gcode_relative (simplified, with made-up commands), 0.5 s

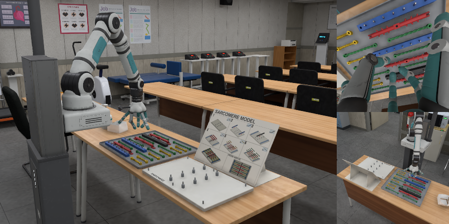R 460 247 860, 0 -1 -100, 93 37 -1, 31, tips 0 -23 147, 113 -37 129, 14 19 147, -14 19 147, -113 -37 129. Base. Camera -332 -1441 1404, 50 83 -24, 86 -51 -1

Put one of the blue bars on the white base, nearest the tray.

G91 G1 X-9.8 Y35.5 Z-61.3 A0.2 B-0.3 C-15.2 S31.1
